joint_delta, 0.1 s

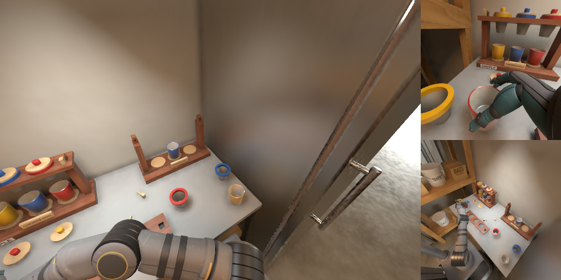R joints -47 68 35 56 83 -39 -40, 413 602 75, 7 64 -76, 99 -11 0, 81, tips 13 -9 104, 20 88 105, 6 88 105. Torso joints 586. Base. Camera 12 114 710, 66 -43 -62, -54 -84 0

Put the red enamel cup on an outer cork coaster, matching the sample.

R497508494498492504511500t500500500i500500501m500500500 B500500500
